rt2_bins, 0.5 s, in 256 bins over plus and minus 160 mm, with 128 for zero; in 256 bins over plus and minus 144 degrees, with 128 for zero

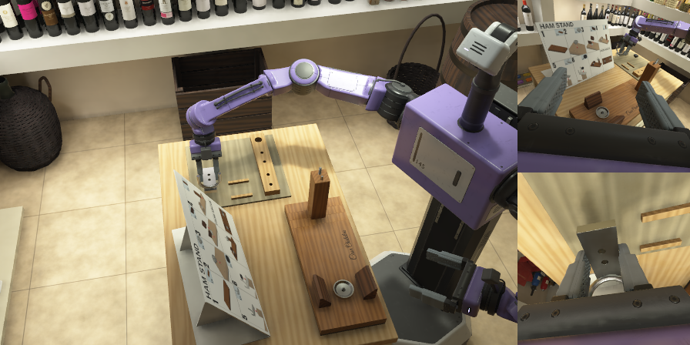R 612 -482 71, 15 31 -94, -90 43 0, 40. L 488 250 342, 39 -90 -19, -92 -40 2, 94. Camera 1109 550 1311, -38 -56 -73, -82 57 -1

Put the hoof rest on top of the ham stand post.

0 109 156 175 128 128 128 255 128 128 128 128 128 128 0
